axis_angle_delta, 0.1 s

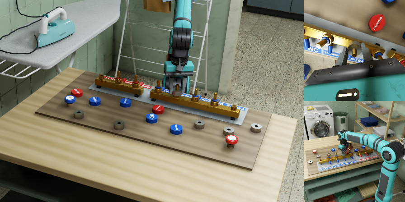R 559 244 83, 0 0 -100, 64 -76 0, 39. Base. Camera 2171 1005 1004, -77 -42 -48, -50 86 6

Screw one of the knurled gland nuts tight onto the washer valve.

position: 0.0 0.0 0.0; rotation: -0.02 0.02 -1.00 2.0; gripper: 0.1
base: 0.0 0.0 0.0
